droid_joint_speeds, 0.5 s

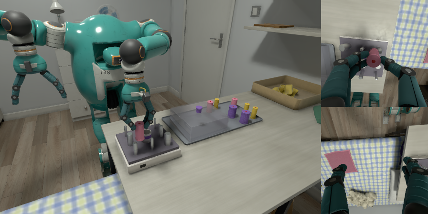R joints 83 88 -65 119 103 -90 -40, 377 -311 1034, 0 0 -100, 0 100 0, 126, tips 0 -75 146, 12 74 147, -12 74 147. L joints 95 13 -65 41 -102 89 -40, 591 -25 966, 11 0 -99, 6 -100 1, 23, tips 0 20 145, 12 -20 146, -12 -21 146. Torso joints 487. Base. Camera 1099 -186 1310, -80 38 -46, 43 91 0

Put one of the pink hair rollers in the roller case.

[0.00, 0.00, 0.00, 0.00, 0.00, 0.00, 0.00, 0.00, 0.000, 0.000, 0.000, 0.000, 0.000, 0.000, 0.000, 0.000, 0.000, 0.08, -0.19, -0.01, -0.31, 0.01, -0.04, -0.13, 0.93, 0.000, 0.000, 0.000, 0.000, 0.000, 0.000, 0.000, 0.000, 0.000, 0.000, 0.000, 0.000, 0.000]
